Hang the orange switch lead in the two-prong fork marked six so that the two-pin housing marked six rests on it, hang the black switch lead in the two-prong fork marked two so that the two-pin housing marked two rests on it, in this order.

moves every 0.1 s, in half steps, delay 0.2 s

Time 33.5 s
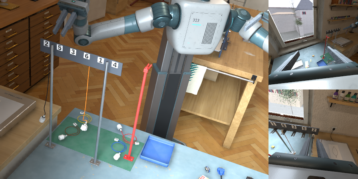C532 R441647577472557423406500534028e457683668 L656621584431536437430489570128e749667625

Re498492514
hold
hold
hold
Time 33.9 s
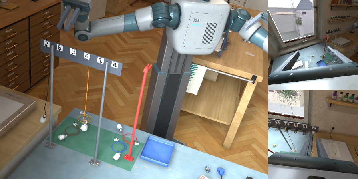C532 R443645582472557423406500534028e457680674 L656621585431536437430489570128e749667624

hold
hold
hold
hold
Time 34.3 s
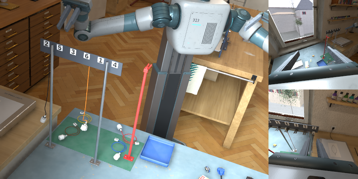C532 R443645583472557423406500534028e457680675 L656621585431536437430489570128e749667624

hold
hold
hold
hold
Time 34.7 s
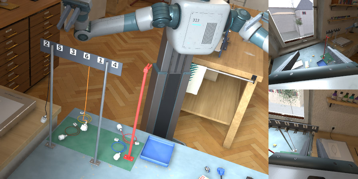C532 R443645583472557423406500534028e457680675 L656621584431536437430489570128e749667624

hold
hold
hold
hold
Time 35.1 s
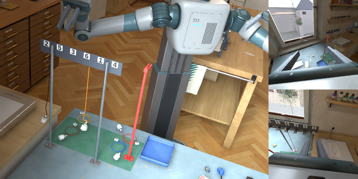C532 R443645583472557423406500534028e457680675 L656621585431536437430489570128e749667624

hold
hold
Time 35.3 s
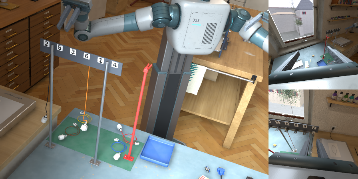C532 R443645583472557423406500534028e457680675 L656621585431536437430489570128e749667624

hold
hold
hold
hold
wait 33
done
